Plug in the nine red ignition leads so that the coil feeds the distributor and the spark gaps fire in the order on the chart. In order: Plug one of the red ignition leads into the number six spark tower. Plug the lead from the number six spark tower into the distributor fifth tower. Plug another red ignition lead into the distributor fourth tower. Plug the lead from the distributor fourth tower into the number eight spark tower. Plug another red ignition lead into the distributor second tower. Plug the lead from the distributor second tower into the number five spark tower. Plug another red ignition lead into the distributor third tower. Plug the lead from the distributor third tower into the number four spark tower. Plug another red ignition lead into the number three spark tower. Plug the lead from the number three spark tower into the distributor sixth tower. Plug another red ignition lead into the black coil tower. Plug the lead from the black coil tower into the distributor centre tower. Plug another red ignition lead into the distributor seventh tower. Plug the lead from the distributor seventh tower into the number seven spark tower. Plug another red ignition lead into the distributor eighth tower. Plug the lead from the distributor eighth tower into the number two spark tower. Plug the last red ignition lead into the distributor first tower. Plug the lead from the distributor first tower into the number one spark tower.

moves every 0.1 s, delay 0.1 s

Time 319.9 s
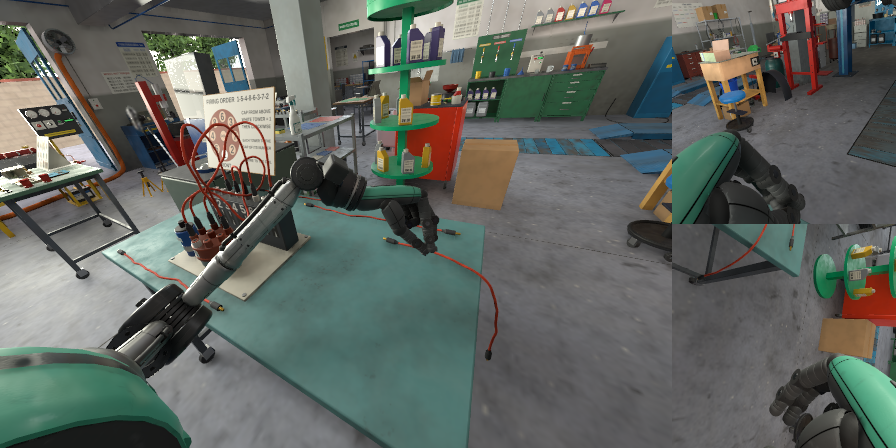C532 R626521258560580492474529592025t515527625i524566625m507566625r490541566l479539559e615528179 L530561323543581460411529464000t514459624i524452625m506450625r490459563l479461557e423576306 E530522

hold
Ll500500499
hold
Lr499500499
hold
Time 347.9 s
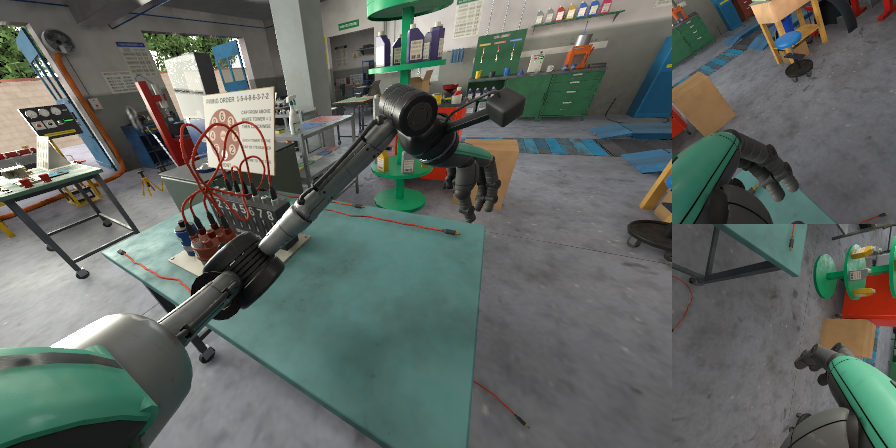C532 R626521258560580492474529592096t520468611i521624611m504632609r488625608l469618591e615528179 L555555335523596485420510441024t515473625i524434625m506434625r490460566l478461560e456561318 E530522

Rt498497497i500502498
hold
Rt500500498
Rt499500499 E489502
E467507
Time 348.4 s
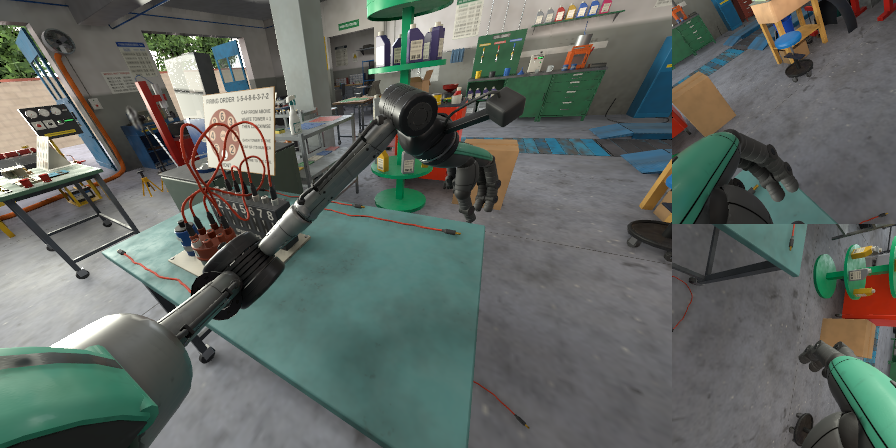C532 R626521258560580492474529592096t516464607i521630607m504630608r487631604l470623585e615528179 L555555335523596485420510441024t515473625i524434625m506434625r490460566l478461560e456561318 E530522

E435513
E403520
E375526
E355530
E344532
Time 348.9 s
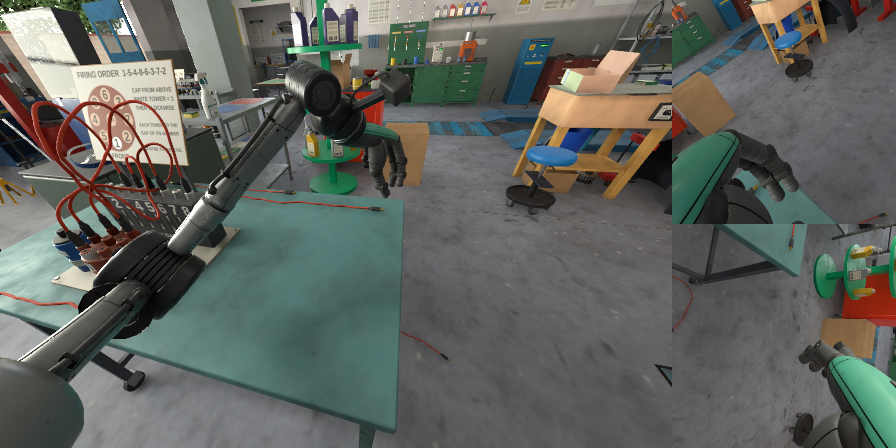C537 R613519292560580508450529582096t515464606i521630607m504630608r487631604l470624585e624526213 L523553347526596492439510422024t515473625i524434625m506434625r490460566l478461560e433560303 E514525

E344532
E354530
E375526
E403520
E438513
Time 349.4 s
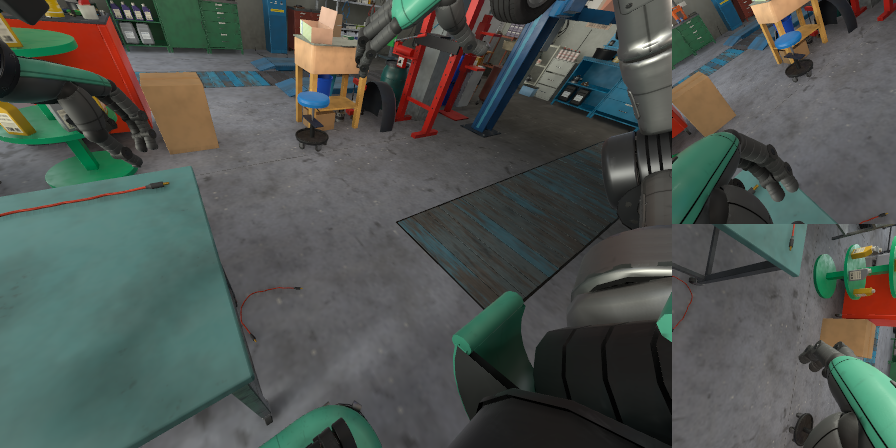C545 R525516357534580550406529517096t515464606i521630607m504630608r487631604l470624585e592524313 L425550326524596514518510402024t515473625i524434625m506434625r490460566l478461560e398557230 E464535

hold
hold
hold
hold
hold
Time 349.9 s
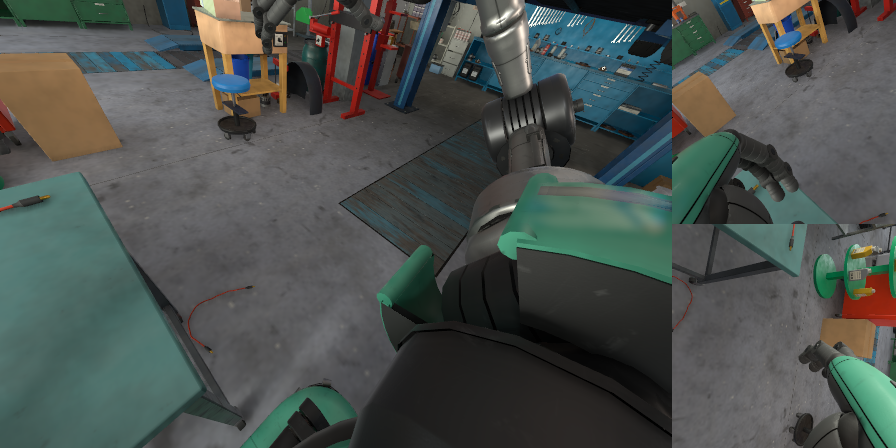C545 R497516360522580556404529496096t515464606i521630607m504630608r487631604l470624585e571523331 L406550309520596519539510408024t515473625i524434625m506434625r490460566l478461560e400557209 E452538

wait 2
B500497500
B501490499
B502480498
L503500502500500500500 B503471496
L503500503 B503462495
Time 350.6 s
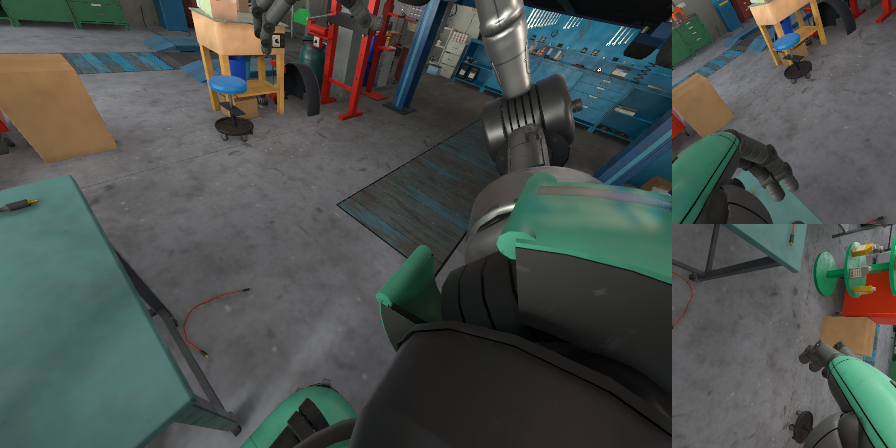C545 R497516360522579557404529496096t515464606i521630607m504630608r487631604l470624585e571524331 L406550309520596519539510408024t515473625i524434625m506434625r490460566l478461560e399557208 E452538

B503454495
B504448495
B505443494
B505438493
B505435493
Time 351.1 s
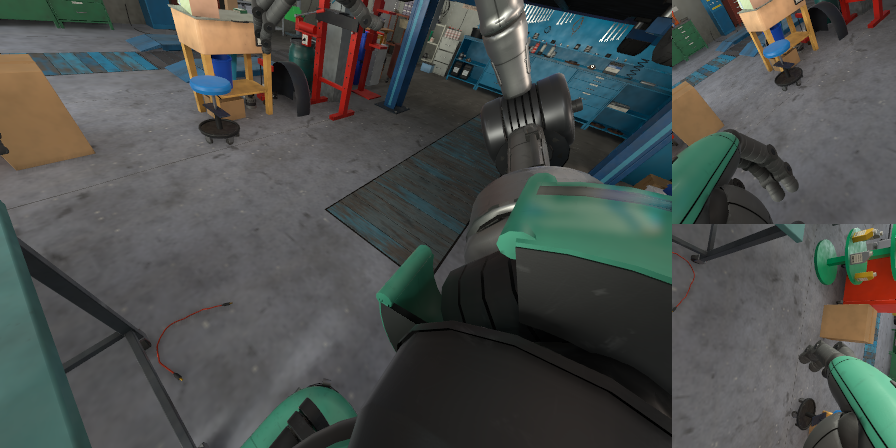C545 R497516360522579557404529496096t515464606i521630607m504630608r487631604l470624585e569523329 L406550309520596519539510408024t515473625i524434625m506434625r490460566l478461560e398557206 E452538

B505434492
B505435492
B505437493
B505441494
B505445494
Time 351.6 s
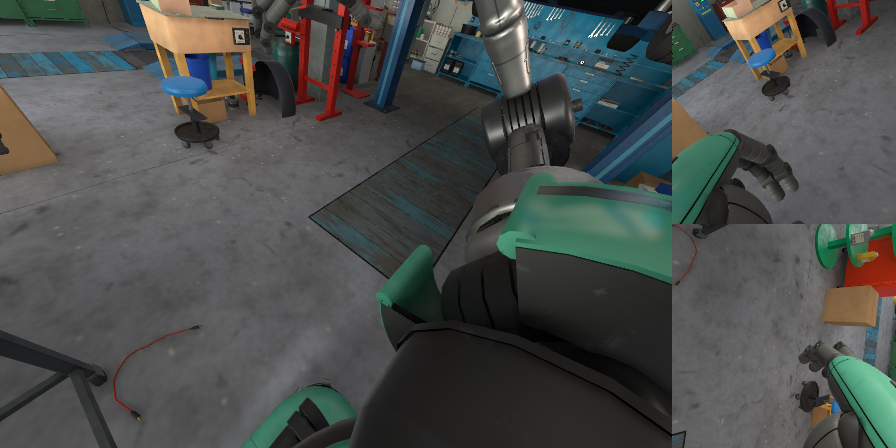C546 R497516360522580556404529496096t515464606i521630607m504630608r487631604l470624585e571523331 L406550309520596519539510408024t515473625i524434625m506434625r490460566l478461560e399557208 E452538

B504451494
B503458495
B503467496
B502476497
B501486498
